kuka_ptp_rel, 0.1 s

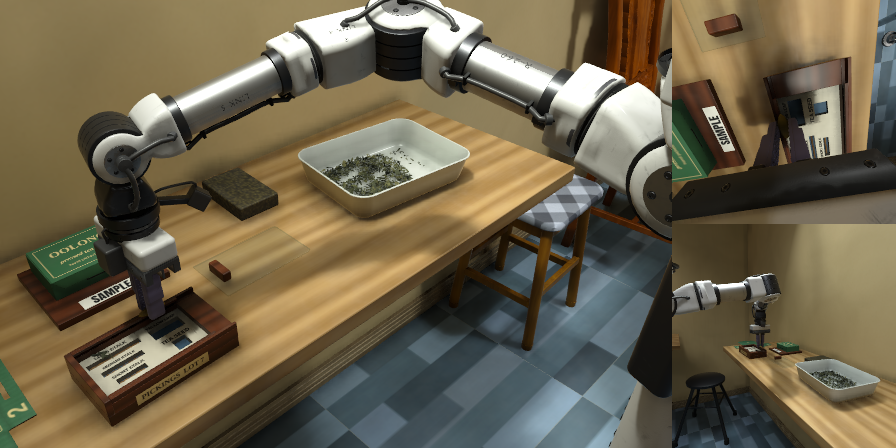R joints -17 102 -106 81 -76 76 165, 579 488 839, 0 0 -100, -95 -32 0, 14. Torso joints 594. Base. Camera -69 535 1375, 74 -36 -57, -44 -90 -1

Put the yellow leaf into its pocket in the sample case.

PTP_REL {A1 0.39, A2 0.09, A3 -0.20, A4 1.65, A5 -0.29, A6 -0.57, A7 1.19}
GRIP(12.1)
